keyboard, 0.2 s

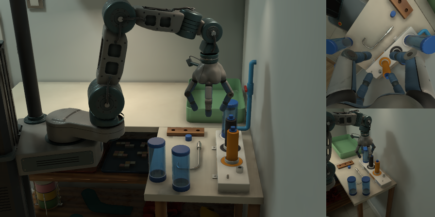R 138 592 1370, 1 100 0, 99 -1 -12, 72, tips 0 -46 158, 45 0 158, 0 45 157, -45 0 157. Base. Camera 812, -1 40 92, 100 3 0

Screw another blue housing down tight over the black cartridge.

> a26 f1 s38 q9 z2 index 1 0 0 middle 0 1 0
